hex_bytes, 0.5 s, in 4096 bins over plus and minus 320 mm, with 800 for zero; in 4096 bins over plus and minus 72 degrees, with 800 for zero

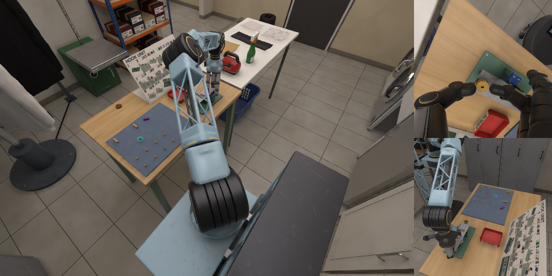R 45 781 1019, -1 99 -10, -14 -10 -98, 25, tips 0 -26 158, 30 100 174, 0 23 161, -30 106 172. Base. Camera 863, 0 81 59, 100 0 0

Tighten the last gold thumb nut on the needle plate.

8037FD804801853565D6180080A8008008687B78007F87FA8008487C1800800800
